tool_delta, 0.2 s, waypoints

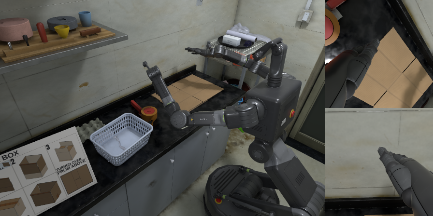R 218 669 1523, -72 70 -6, -38 -32 87, 28, tips 56 104 75, 26 141 100, 4 153 102, -18 145 97, -40 121 88. L 27 708 1261, 63 26 74, 45 -89 -7, 28, tips 55 -104 75, 26 -140 101, 4 -153 102, -18 -145 98, -40 -121 88. Base. Camera 934, 1 60 80, 100 -2 0

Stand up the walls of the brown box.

R450477488523511578499t500499501i501502497m500500500r500500500l499502497 L500499499501499501499t500500500i501497496m500500500r500500501l499498497 B500500500
